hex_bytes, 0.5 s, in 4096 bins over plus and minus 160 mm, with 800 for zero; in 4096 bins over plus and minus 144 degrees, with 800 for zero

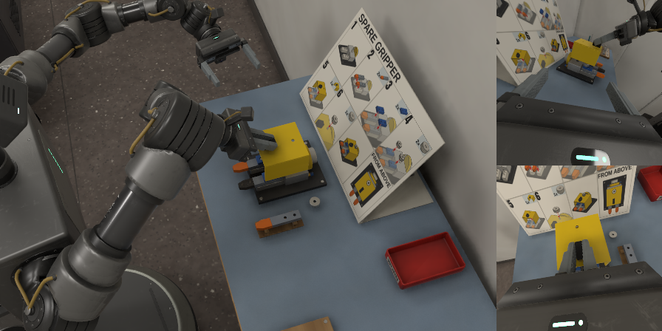R -1 1037 740, 74 63 22, 29 0 -96, 13. L -81 1069 986, 51 12 -85, -85 -5 -52, 110. Base. Camera 1190, -4 84 55, 100 5 0

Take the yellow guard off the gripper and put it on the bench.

9ECDF5847800800800FFF800800800800800800000800800800
